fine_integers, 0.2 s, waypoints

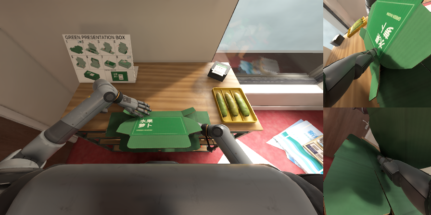R 340 -119 754, 11 38 -92, 44 81 38, 28, tips 58 103 74, 33 143 96, 6 153 101, -22 145 97. L 417 171 835, -4 13 -99, -11 98 14, 27, tips 58 -103 74, 33 -140 99, 6 -153 102, -22 -144 97. Base. Head 0 58. Camera 116 0 1390, 53 0 -85, 0 -100 0
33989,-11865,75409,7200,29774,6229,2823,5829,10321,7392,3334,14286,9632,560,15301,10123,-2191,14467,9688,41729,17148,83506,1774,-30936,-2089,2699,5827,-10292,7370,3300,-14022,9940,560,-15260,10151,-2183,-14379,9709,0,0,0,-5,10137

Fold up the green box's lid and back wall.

33670,-12218,74074,7511,30392,5408,2404,5833,10368,7412,3320,14283,9678,560,14596,10847,-1991,12464,11490,43116,17419,84324,1390,-30851,-3048,2024,5912,-10292,7291,3140,-12624,11139,560,-15263,10146,-2230,-14426,9666,7,-1,5,18,10134
